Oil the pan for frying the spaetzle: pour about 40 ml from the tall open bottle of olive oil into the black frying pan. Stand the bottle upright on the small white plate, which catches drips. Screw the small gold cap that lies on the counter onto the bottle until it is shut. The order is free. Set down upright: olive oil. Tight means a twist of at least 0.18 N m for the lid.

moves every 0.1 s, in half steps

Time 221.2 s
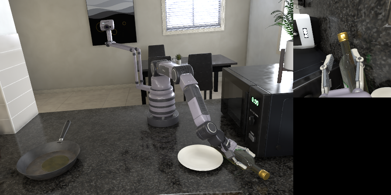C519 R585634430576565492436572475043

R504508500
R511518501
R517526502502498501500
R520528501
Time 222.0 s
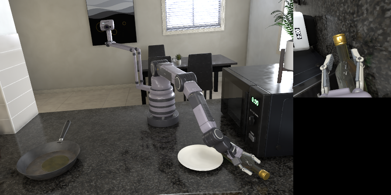C519 R591641430575566493435572474043

hold
R503502499
hold
hold
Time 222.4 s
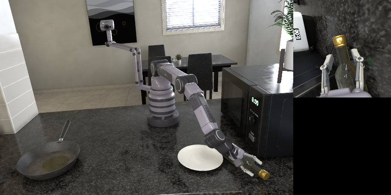C519 R592642430575566493435572475043

hold
R504502500
R506506501
R508508502
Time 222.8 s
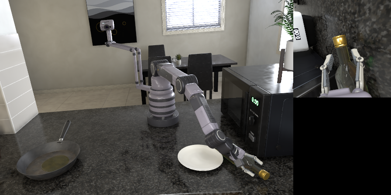C519 R593643430575566493435572474043

R509508500
R509508500
R507508499
R507508499
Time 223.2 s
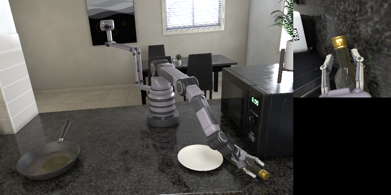C519 R595645430575566493435572475043

R506506501
hold
hold
R500500500500500500460
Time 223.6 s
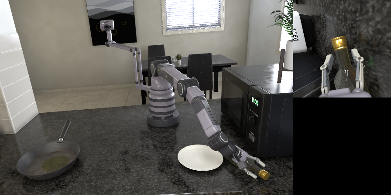C519 R595645430575566493435572474043

R500500500500500500460
R500500500500500500460
R500500500500500500462
hold
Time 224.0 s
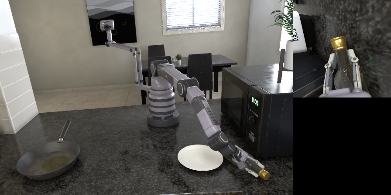C519 R595645430575566493435572475027

hold
hold
hold
R500492500496500498500
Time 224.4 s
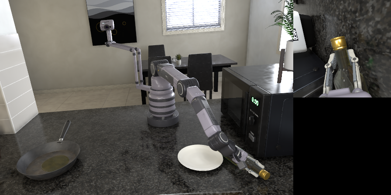C519 R595645430575566493435572475027

R497484501493500496500
R496474503488500497500
R496466505487500496500
R496456509483500494500
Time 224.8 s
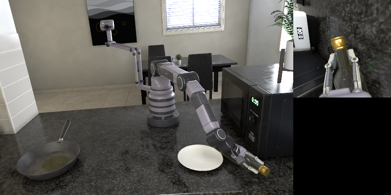C519 R595641431577563487437571469027

R494450513479500492500
R492446516478498491500
R490446520478498491500
R489444523476500490500
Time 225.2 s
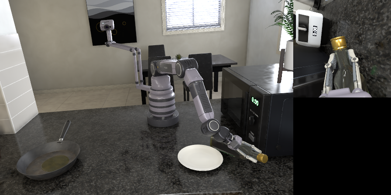C519 R594630434581554477442569457027

R490446526476500490500
R489446532474498490500
R487446536474498490500
R483446539472500489500
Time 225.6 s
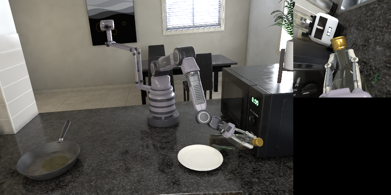C519 R591618441585542467447563443027

R483448540472500489500
R483452543472498489500
R484454546472498489500
R481458548472498489500
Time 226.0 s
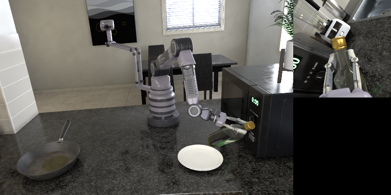C519 R588608449588528460452555432027

R480460550474498490500
R480464550474500490500
R480468550474500490500
R483476545478500491500
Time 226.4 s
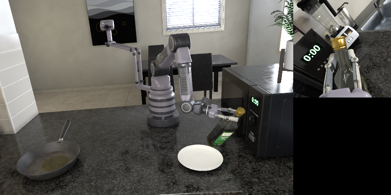C519 R583600460589511456456543421027

R486482538481498493500
R491488527487498494500
R494492517493500496500
R496496509496500498500
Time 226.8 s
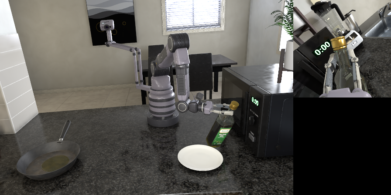C519 R581596467590501456458534416027

hold
hold
hold
R499496506500500500500
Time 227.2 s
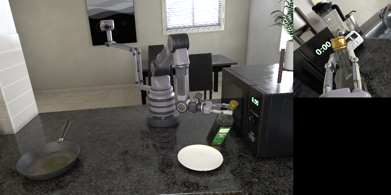C519 R580596468590500456458533416027

R496494513496500498500
R492492521491500496500
R490492526489500495500
R486490533486500493500
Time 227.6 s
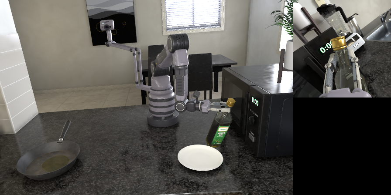C519 R579595472590495456459528413027

R485488540482500491500
R484486541482500491500
R484484537482498491500
R485468522484498492500
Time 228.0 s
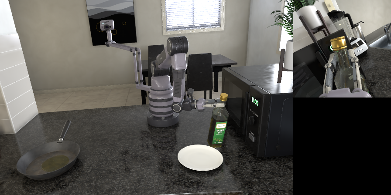C519 R575592481589484457460518410027

R485452504484498492500
R475456483484496492500
R464472469484494492500
R458486464484492492500
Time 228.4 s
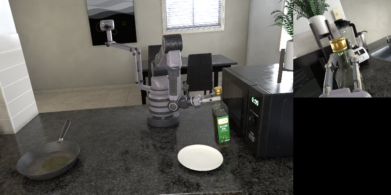C519 R570584478589474463464509407026

R456492463485492490500
R455496465488494492500
R451498467490496493500
R450502471493496496500
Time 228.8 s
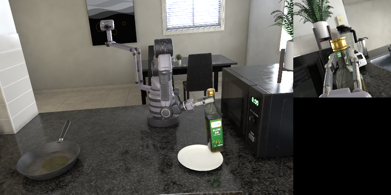C519 R559584471589466470469502405026

R451504474496496498500
R456504476
R463502480
R471500486498498499500
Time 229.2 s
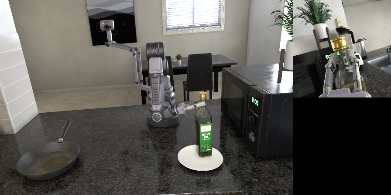C519 R549585466590466472471500404026

R480500490
hold
R498498499501500498500
hold
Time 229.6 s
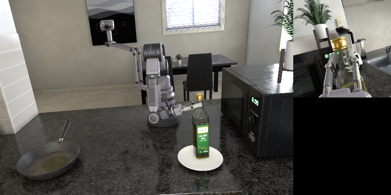C519 R547585465590465473472500404026

hold
R501500498
R501504498499500502500
R502508501
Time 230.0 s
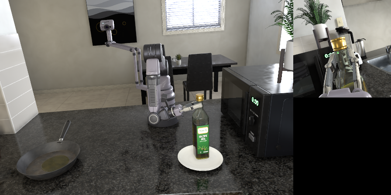C519 R547586465590466473472500404026

R500510500499500502500
R500508500
R500508500
R500508500500500500500
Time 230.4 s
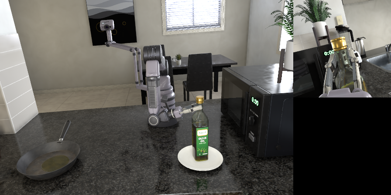C519 R547589465591467473472499404026

R501508498
R501508498
R502510501500500500500
R502508501
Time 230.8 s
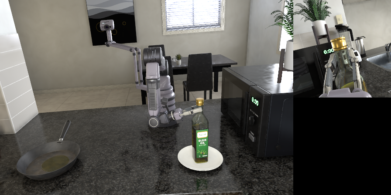C519 R547591465591467474472499404026

R500498500
R500498500
hold
hold
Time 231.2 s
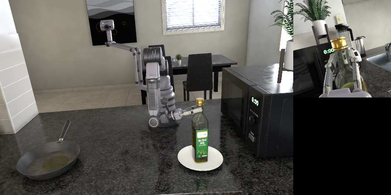C519 R547591465591467473472499404026

hold
hold
R500500500500500500534
hold
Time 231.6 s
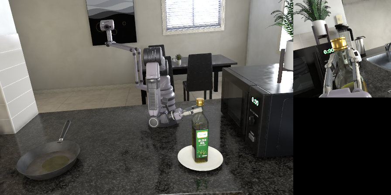C519 R547591465591467473472499404026

hold
hold
hold
hold
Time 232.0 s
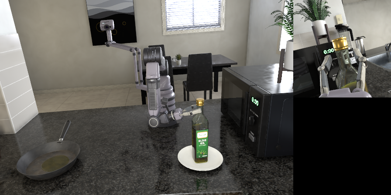C519 R547591465591467473472499404055

hold
hold
hold
hold
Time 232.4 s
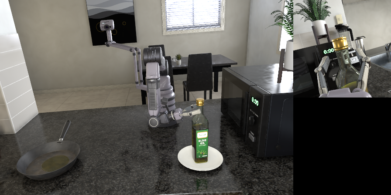C519 R547591465591467473472499404060

R481502506
R462500510500498504500
R453482515499488515500
R455464518497480530500
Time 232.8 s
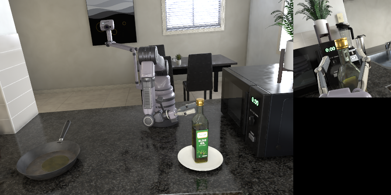C519 R540589467593472477475498403060

R476460513493474546500
R503464504493472556500
R512468497490474562500
R512470493487478563500
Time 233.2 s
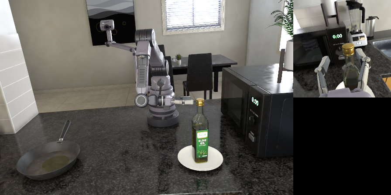C519 R538581468599510497498487401060

R512470490486480565500
R512470488486480565500
R514472489487480563500
R517474493487480563500
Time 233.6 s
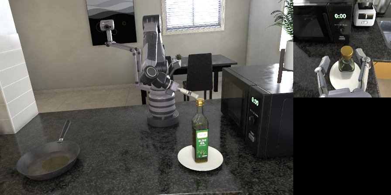C519 R541576466586550507519482403060

R520476496487478563500
R519478498487478563500
R517478497485480564500
R516476494483482563500
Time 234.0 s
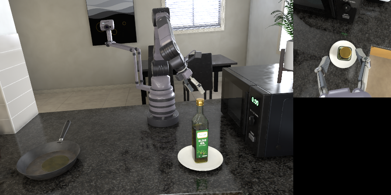C519 R544571465551585512542488410060

R516474494480482559500
R515478496480484555500
R511484496485488544500
R507490499490492529500
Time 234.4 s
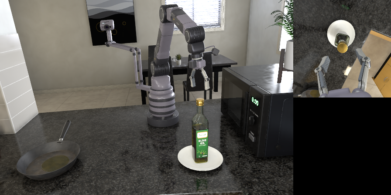C519 R548565463506600502557498418060

R504496500495496515500
R502498501
hold
hold
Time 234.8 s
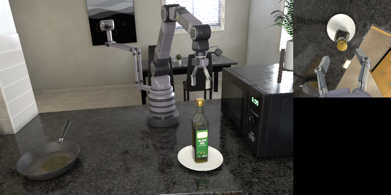C519 R549564463500600500558500419060

R500512500
R500526500
R500540500
R498550499
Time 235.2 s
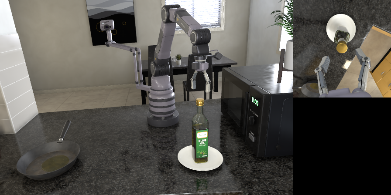C519 R549569464500600500559500419060

R498552499
R500546500
R500536500
R500526500
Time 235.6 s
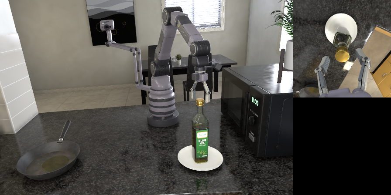C519 R548580464500600500559500419060

R500514500
hold
hold
hold
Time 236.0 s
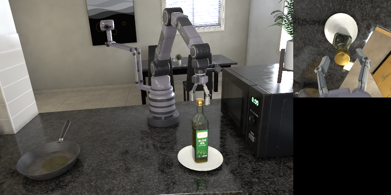C519 R548581463500600500559500419060

R500498500500500500460
R500500500500500500460
R500500500500500500460
R500500500500500500460
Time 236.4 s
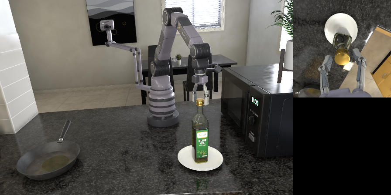C519 R548581463500600500559500419044

R500500500500500500460
R500500500500500500464
hold
hold
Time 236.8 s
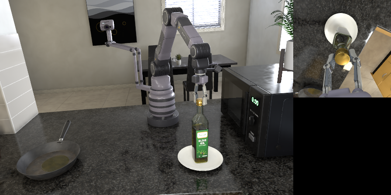C519 R548581464500600500559500419032

hold
hold
R500504500
R501508498
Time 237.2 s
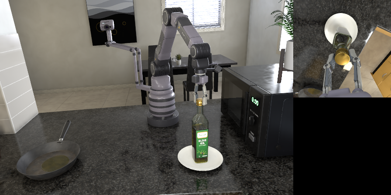C519 R548581463500600500559500419032

R500514500
R500516500
R500518500
hold
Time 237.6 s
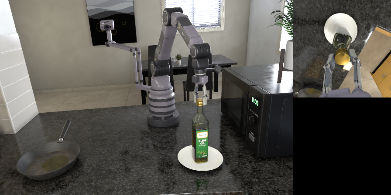C519 R548581463500600499559500419032

R499518502500508500500
R499518502502520501500
R499518502503530499500
R499518502501534498500
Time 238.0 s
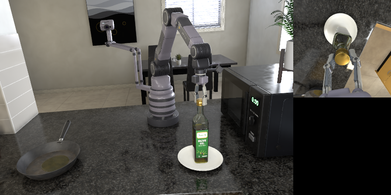C519 R549581463500600499548499412032

R499518502502530501500
R499518502502520501500
R498516504503514499500
R498516504503514499500
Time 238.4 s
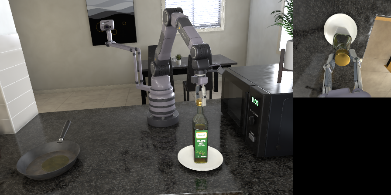C519 R548582463500600499535499406032

R499516502502514501500
R499516502500512500500
R501516503500516500500
R501518503502526501500
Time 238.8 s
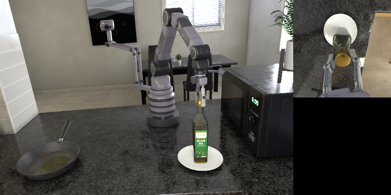C519 R548582463500600499526499403031

R499518502503526499500
R498516504501520498500
R498516504500514500500
R501516503500512500500
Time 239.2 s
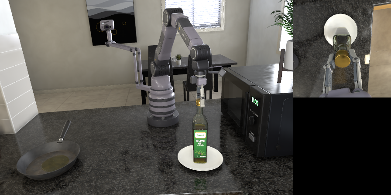C519 R548583463500600499510499400031

R501518503501512498500
R499518502501512498500
R499518502501518498500
R501518503502526501500
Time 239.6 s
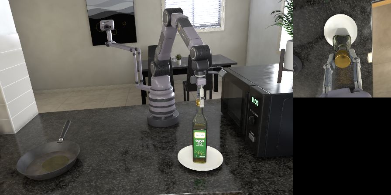C519 R548583463500600499500499400031

R501518503502528501500
R501516503500520500500
R499516502500514500500
R500500500500496500500
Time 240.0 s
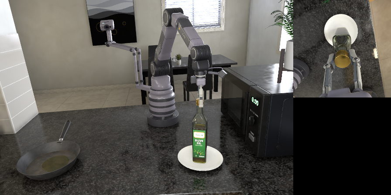C519 R548583463499600500486499401031

hold
hold
hold
hold
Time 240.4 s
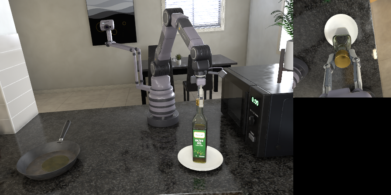C519 R548583463500600500489500401031

R501500498500500500540
R500500500500500500540
R500500500500500500540
R500500500500500500540
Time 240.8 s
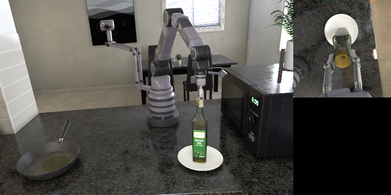C519 R548583463500600500489500401031

R500500500498500499540
R500500500498500499540
R500500500500500500540
R500500500500500500536
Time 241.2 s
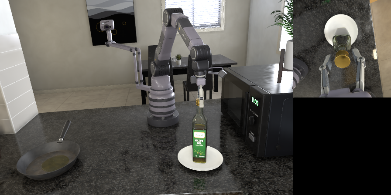C519 R548583463500600500489500401046

hold
hold
hold
hold
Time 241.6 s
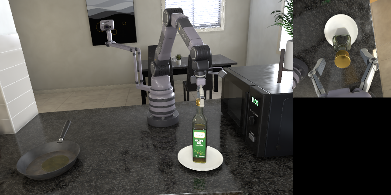C519 R548583463500600500489500401078

hold
hold
R500482500500500500514
R500462500
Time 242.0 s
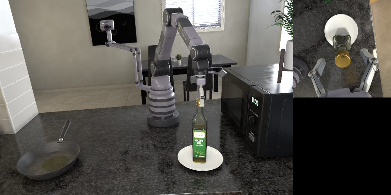C519 R548581463500600500489500401078

R496438503
R494420508
R481420524
R468432538
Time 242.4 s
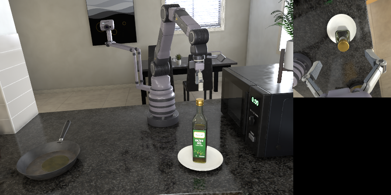C519 R547566466500600499489499401092

R469448536
R478466527
R489484514
hold
